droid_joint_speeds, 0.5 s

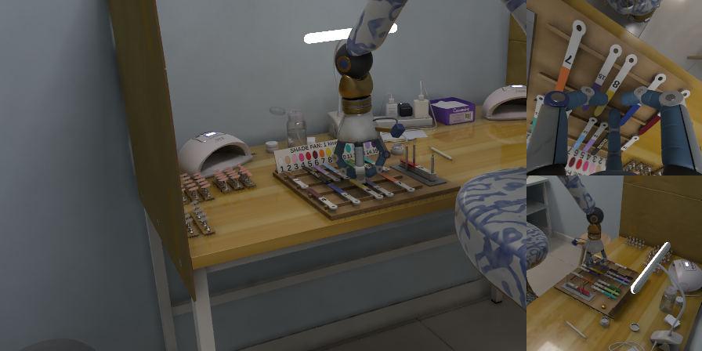R joints -31 35 0 110 -4 36 -61, 436 212 44, 0 -5 -100, -9 99 -5, 20, tips 0 -18 132, 16 9 132, -15 9 133. Torso joints 474. Base. Camera -647 690 477, 92 -22 -33, -26 -96 -8

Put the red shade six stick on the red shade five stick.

[-0.34, 0.17, -0.01, -0.26, 0.08, 0.08, 0.27, 0.85, 0.000, 0.000, 0.000, 0.000, 0.000, 0.000, 0.000, 0.000, 0.000, 0.002, 0.000, 0.000, 0.000]
